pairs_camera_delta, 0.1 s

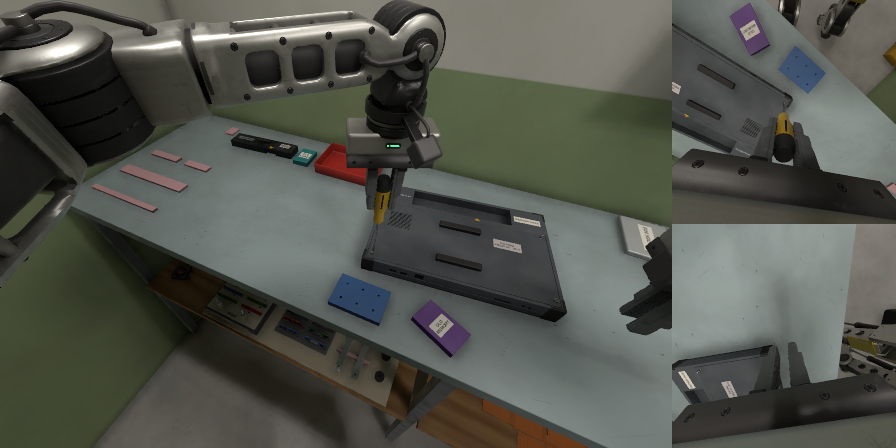R 393 122 362, 0 69 73, -28 70 -66, 13. L 69 -37 428, 0 70 71, -100 0 0, 21. Base. Camera 1308, 0 -69 -72

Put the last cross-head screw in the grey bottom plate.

R: position x=+0 y=+0 z=+0 | L: position x=+1 y=-1 z=+1 rotation rx=+0.0 ry=-18.9 rz=-19.9 grip=-21 | base forward=+0 left=+0 turn_left=+0.0
